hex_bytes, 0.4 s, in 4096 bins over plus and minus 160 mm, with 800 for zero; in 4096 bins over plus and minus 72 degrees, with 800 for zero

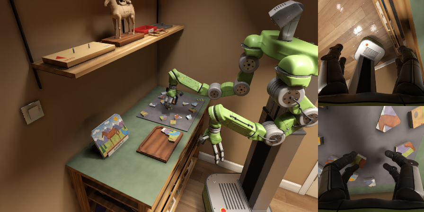R 104 798 1329, -5 100 3, -54 0 -84, 65, tips 18 -40 147, 18 40 147, -18 39 147, -18 -40 146. L 285 771 789, 0 100 0, -50 0 86, 126, tips 18 74 147, 18 -74 147, -18 -74 147, -18 74 147. Base. Camera 1680, 1 52 85, 100 -1 0

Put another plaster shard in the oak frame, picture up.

5D930282D835808B927CA800800800800800800800800800800800800800805800800800800000800800800800800800800800800800800800800800800
